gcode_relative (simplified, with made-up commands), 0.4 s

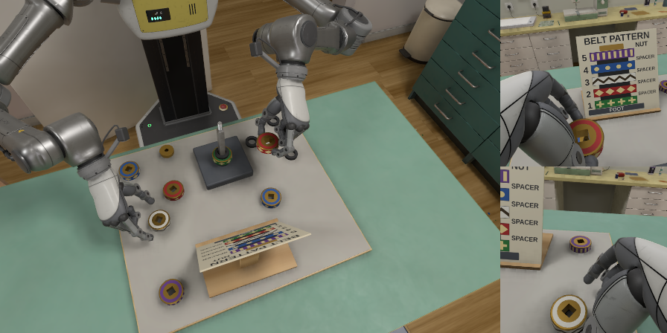R 727 -205 869, 13 48 -87, 97 -26 0, 49, tips 11 6 134, 16 96 136, 7 47 80, -11 43 71. L 689 87 972, 8 -49 -87, -99 -16 -1, 29, tips 14 -18 124, 17 -79 123, 7 -48 68, -11 -47 60. Base. Camera 1077 -111 1561, -49 20 -84, 34 94 3

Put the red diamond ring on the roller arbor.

T1 G91 G1 X0.0 Y-0.4 Z-0.1 A0.0 B0.0 C0.0 S49.2
T2 G91 G1 X-55.8 Y-40.6 Z38.2 A-0.4 B-0.1 C-0.6 S14.2
